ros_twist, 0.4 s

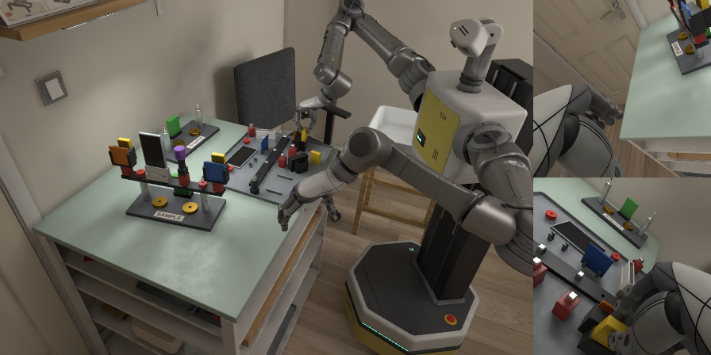R 477 -303 96, 2 1 -100, 88 -47 2, 9, tips 16 37 134, 26 62 136, 7 63 135, -11 46 60. L 604 339 233, 0 0 -100, -100 0 0, 104, tips 9 10 133, 25 -112 135, 6 -113 135, -11 -113 131. Base. Camera 785 998 872, -9 -79 -61, -99 12 0

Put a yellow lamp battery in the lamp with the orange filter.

right_twist: {linear: {x: 0.000, y: -0.001, z: -0.027}, angular: {x: 0.00, y: 0.00, z: 0.00}}
right_gripper: {position: 0.000}
right_thumb: {thumb_x: -0.003, thumb_y: -0.007, thumb_z: 0.005}
right_index: {index_x: 0.000, index_y: 0.004, index_z: 0.000}
right_middle: {middle_x: 0.001, middle_y: 0.005, middle_z: 0.001}
right_ring: {ring_x: 0.000, ring_y: 0.000, ring_z: 0.000}
left_twist: {linear: {x: 0.000, y: 0.000, z: 0.000}, angular: {x: 0.00, y: 0.00, z: 0.00}}
left_gripper: {position: 0.104}
left_thumb: {thumb_x: 0.000, thumb_y: 0.000, thumb_z: 0.000}
left_index: {index_x: 0.000, index_y: 0.000, index_z: 0.000}
left_middle: {middle_x: 0.000, middle_y: 0.000, middle_z: 0.000}
left_ring: {ring_x: 0.000, ring_y: 0.000, ring_z: 0.000}
cmd_vel: {linear: {x: 0.000, y: 0.000}, angular: {z: 0.000}}
